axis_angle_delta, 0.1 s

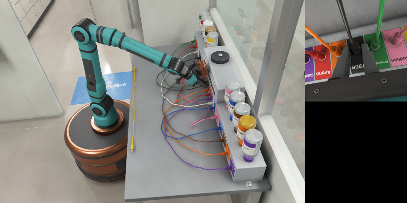R 788 -113 62, 72 11 -68, -15 99 0, 22. Camera 733 -1285 1031, -16 72 -68, 99 12 -11

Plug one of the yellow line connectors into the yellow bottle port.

position: -1.9 -0.4 1.8; rotation: 0.02 0.04 1.00 1.5
